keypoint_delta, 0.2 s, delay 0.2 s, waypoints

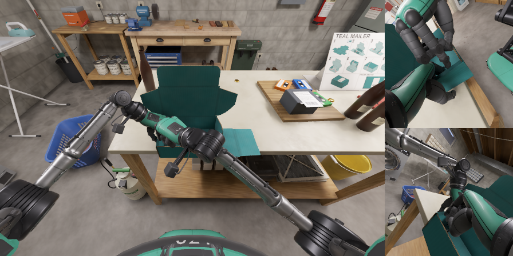R -112 394 309, -39 86 33, -65 -51 57, 0, tips 21 44 80, 18 46 124, 6 44 74, -10 41 66, -22 39 60. L -124 464 353, 0 100 0, -100 0 -1, 26, tips 15 -26 125, 21 -68 125, 4 -68 126, -12 -68 122, -27 -70 109. Base. Head 0 45. Camera 1384, 0 74 67, 100 0 0

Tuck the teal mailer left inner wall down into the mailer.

R511475504504503494503504494t500501500i501495498m500500500r500500500l500499501 L500501501505499499496499499t500500500i500500500m499501499r500500500l500500500 B500500500
